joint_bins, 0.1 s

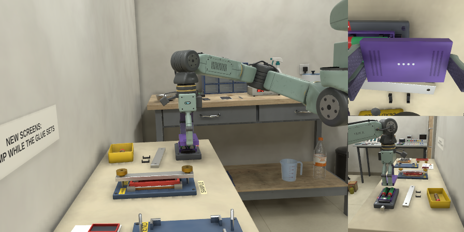R joints 66 100 -76 110 105 -100 -142, 669 -75 72, 0 1 -100, -14 99 1, 103. Torso joints 608. Base. Camera 596 900 314, 12 -98 -17, -99 -11 -4

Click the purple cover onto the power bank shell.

133 127 127 123 126 127 118 197 128 128 128 128
